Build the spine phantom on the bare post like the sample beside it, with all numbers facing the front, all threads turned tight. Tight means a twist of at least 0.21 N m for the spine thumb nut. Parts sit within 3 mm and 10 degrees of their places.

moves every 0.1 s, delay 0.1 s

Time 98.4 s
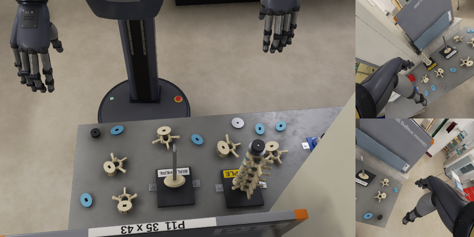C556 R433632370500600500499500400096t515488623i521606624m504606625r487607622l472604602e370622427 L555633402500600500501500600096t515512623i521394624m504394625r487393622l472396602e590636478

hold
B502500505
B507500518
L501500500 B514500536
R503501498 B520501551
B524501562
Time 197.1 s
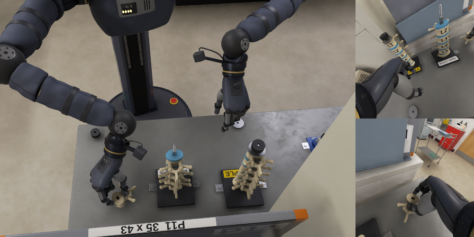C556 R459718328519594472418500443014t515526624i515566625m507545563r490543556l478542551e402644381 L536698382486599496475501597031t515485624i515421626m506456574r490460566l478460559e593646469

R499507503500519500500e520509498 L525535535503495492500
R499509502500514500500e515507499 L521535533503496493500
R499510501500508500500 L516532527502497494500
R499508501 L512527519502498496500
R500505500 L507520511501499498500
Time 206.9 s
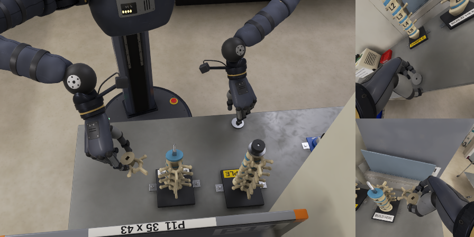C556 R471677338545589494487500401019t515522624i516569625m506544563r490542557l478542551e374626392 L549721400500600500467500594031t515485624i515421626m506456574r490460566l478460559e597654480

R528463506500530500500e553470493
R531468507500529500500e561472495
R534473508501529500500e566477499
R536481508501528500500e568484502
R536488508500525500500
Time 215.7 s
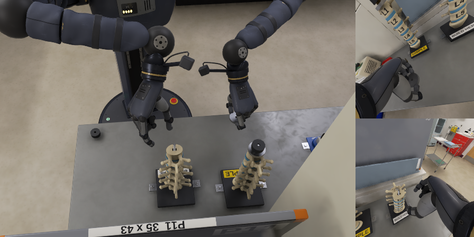C556 R486671353532592476441500419031t515515624i515578625m506543574r490541566l478539560e405612388 L544709387500600500471500596022t517479606i517428608m506455562r490458556l478458551e592647467

R468516521503471506500e445508506 L472457468500504500500
R469517520502472506500 L472458468500504500500
R469519520502472506500 L471458468500504500500
R469520520502471506500 L471458467500505500500
R469520520501471507500 L470460467500505500500
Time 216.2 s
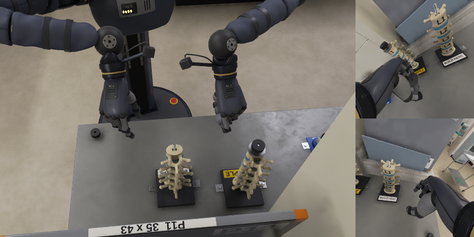C556 R470681365528596497490500401031t515515624i515578625m506543574r490541566l478539560e376619393 L529686370500600500478500598022t517479606i517428608m506455562r490458556l478458551e581637449

R470520520500471507500e455517520 L469462466499505500500
R470521520499471506500e459518523 L468464465499505500500
R470521520498471506500e459518526 L467468465499505500500
R470521520497472506500e462522527 L465476466499504500500
R471522520497472506500e465530527 L466486468500504500500
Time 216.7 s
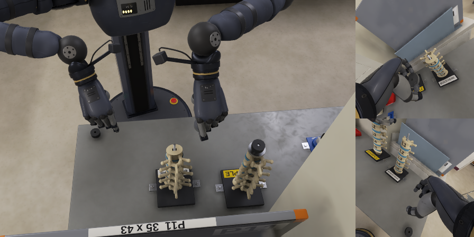C556 R455691375517598507537500407031t515515624i515578625m506543574r490541566l478539560e358627402 L514669353500600500487500599022t517479606i517428608m506455562r490458556l478458551e566630436

R472523520497471505500e466531530 L472496476
R473523519496471505500e470529531 L479504485499502500500
R474524519495471505500e475525531 L487508493
R476525518495473504500 L493506497
R480524514496477503500
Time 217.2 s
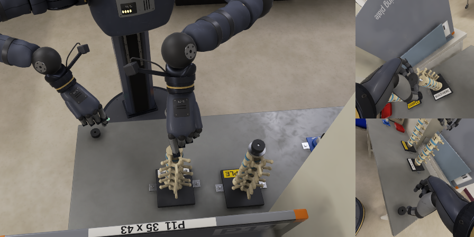C556 R438705386503600504582500442031t515515624i515578625m506543574r490541566l478539560e339644421 L500667342500600500491500600022t517479606i517428608m506455562r490458556l478458551e551630427

R484522510496481502500 L500501500
R489518507498487502500
R494514504499493501500
R498508501
hold
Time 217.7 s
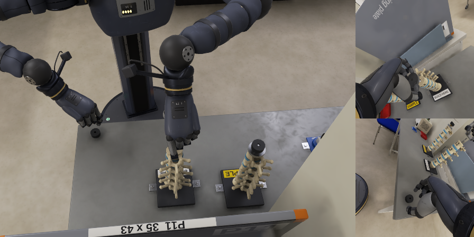C556 R431714390500600500593500464031t515515624i515578625m506543574r490541566l478539560e336647426 L499668342500600500491500600022t517479606i517428608m506455562r490458556l478458551e551630427

hold
hold
L499500500
L498501500
L497502500
L497502500
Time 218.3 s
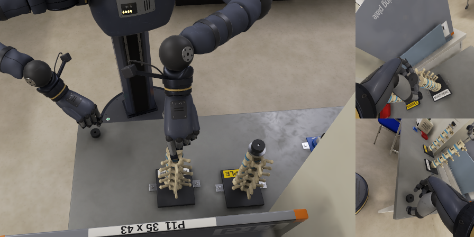C556 R431715390500600500593500464031t515515624i515578625m506543574r490541566l478539560e337647426 L499668341500600500491500600022t517479606i517428608m506455562r490458556l478458551e550630426

L498503500
L500504500
L500506500
L501506500
L501507500
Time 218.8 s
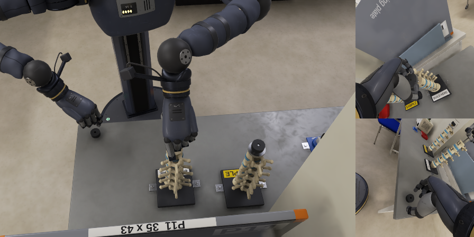C556 R431714390500600500593500464031t515515624i515578625m506543574r490541566l478539560e337647426 L498670341500600500491500600018t517476605i518432606m506455562r490458556l478458551e550631426

L500506500t500497500i500503500r500499499
L500506500
L500504500t501496501i500503502m500502512r500502510l501503508
Lt501496501i500503502
Li500503501
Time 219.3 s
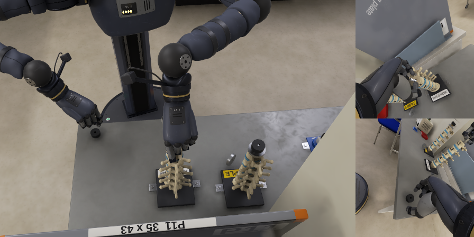C556 R431715390500600500593500464031t515515624i515578625m506543574r490541566l478539560e337647426 L498673341500600500491500600009t517471606i518437608m506457571r490460563l479461557e551633426

Lt500497500i500504500
Lt500497500
Lt500497500i500502500
Lt500501500
Lt500499499i500503499m500500499r500500499l500499499
L502495501t500502500i500500499
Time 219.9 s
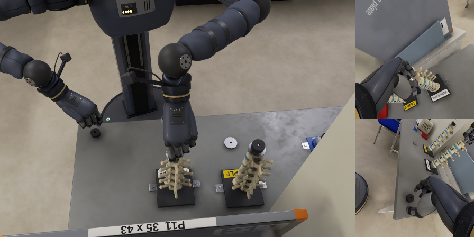C556 R431715390500600500593500464031t515515624i515578625m506543574r490541566l478539560e337647426 L498673341500600500491500600004t518468606i518440608m506457574r490460566l479461559e551633426

L506488501500499500500t499509502i499491501l500499500
L515486505500498500500t498516502i498482501m500499501r500500501l500500501
L524491509500497500500t498514502i498482501
L533504517500496500500t499510501
L539518524500494500500t500504500e538508522
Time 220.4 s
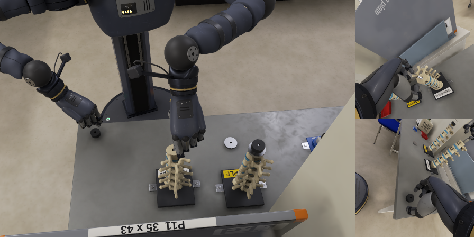C556 R431715390500600500593500464031t515515624i515578625m506543574r490541566l478539560e337647426 L505669344500600499488501599027t516482608i516424609m506456574r490460566l479461559e558632430

L540530530500493500500e540510526
L535537534501494500500
L530541535501495500500
L527542535501495500500
L526544534501494500500
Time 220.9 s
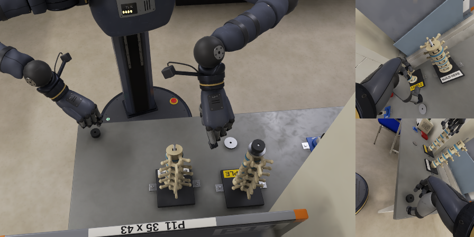C556 R431715390500600500593500464031t515515624i515578625m506543574r490541566l478539560e337647426 L524686361500600499477501597031t516485608i516421608m506456574r490460566l479461559e578640445

L527545534500495500500
L527545532500496500500e522517528
L526544529501496500500
L522540523501496500500
L517535517
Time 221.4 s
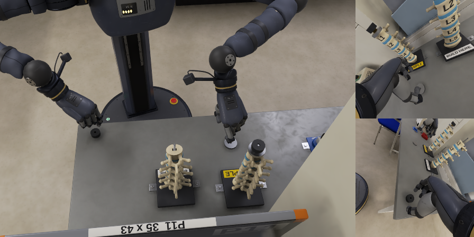C556 R431714390500600500593500464031t515515624i515578625m506543574r490541566l478539560e337647426 L538710378500600500469500595031t516485608i516421608m506456574r490460566l479461559e588651459

L511526510500499500500
L506518505
L502510501
L501504500
hold
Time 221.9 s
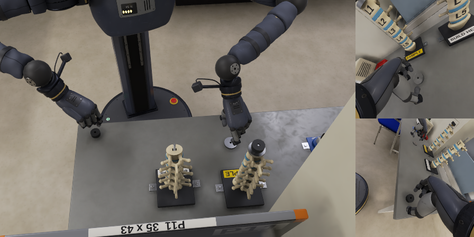C556 R431715390500600500593500464031t515515624i515578625m506543574r490541566l478539560e337647426 L542721381500600500467500595031t516485608i516421608m506456574r490460566l479461559e590655462

hold
L502502497
L505505494
L507513493
L506519494
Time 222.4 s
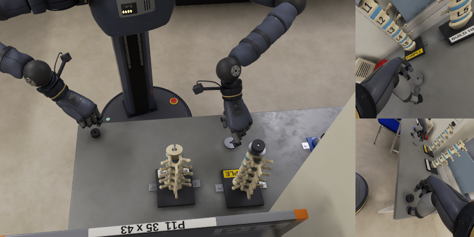C556 R431715390500600500593500464031t515515624i515578625m506543574r490541566l478539560e337647426 L544723380500600500467500595031t516485608i516421608m506456574r490460566l479461559e589656462

L504520496e496507495
L502517498
L501512499
L500508500
L500504501
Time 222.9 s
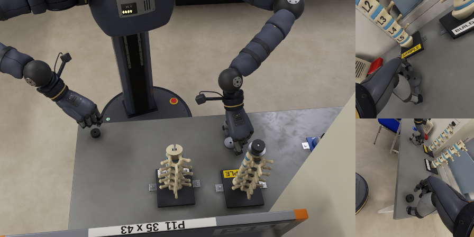C556 R431715390500600500593500464031t515515624i515578625m506543574r490541566l478539560e337647426 L546731378500600500467500595031t516485608i516421608m506456574r490460566l479461559e588659461

L500503501
hold
Lt500501500
Lt500497499i500504499
Lt501489499i501512500
hold
Lt502489499i502512500
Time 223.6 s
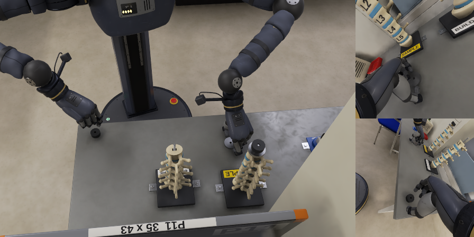C556 R431715390500600500593500464031t515515624i515578625m506543574r490541566l478539560e337647426 L545732378500600500467500595026t516482607i516425608m506456574r490460566l479461559e588660461

Lt500501499i500501499
Lt500499498i501503498m500500497r500500497l500500498
Lt500498498l501500497
Lt500496499i500504499m500500497r500500497
Lt500495499i500505499m500500497r500500497l501499497
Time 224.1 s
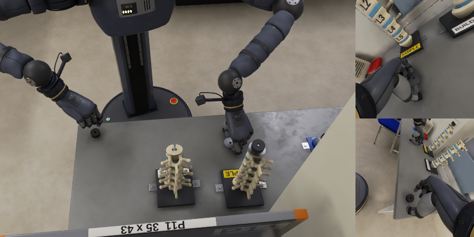C556 R431715390500600500593500464031t515515624i515578625m506543574r490541566l478539560e337647426 L546732378500600500467500594022t516479606i517428607m506456572r490460563l479461557e588660461

Lt500496499m500500497r500500497
Lm500500497l500500498
L500500500m500500497r500500497l500500498
L499493500
L498483499m500500497r500499497l500499498
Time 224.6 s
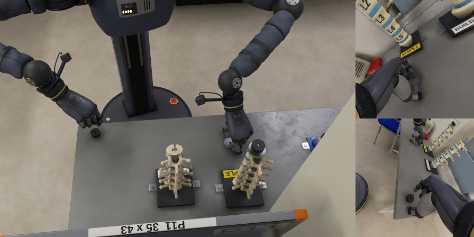C556 R431715390500600500593500464031t515515624i515578625m506543574r490541566l478539560e337647426 L545732378500600500467500594022t516479606i517428607m506456567r490460559l479460554e588659461

L495469495
L490459490500501500500m500500497l500499498e498480492
L483452485500503500500m500499498r499499499e493475484
L479449481500504499500
L475449479500504500500
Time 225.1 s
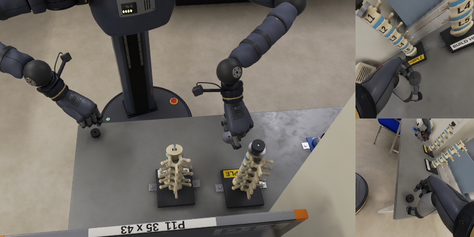C556 R431715390500600500593500464031t515515624i515578625m506543574r490541566l478539560e337647426 L540712373500600500470500595022t516479606i517428607m506455563r490458557l478459551e586649455

L474449478500504500500r500499499
L474451478500505500500
L474451477500505500500e479475477
L473452476500505500500e476473477
L471453475500505500500
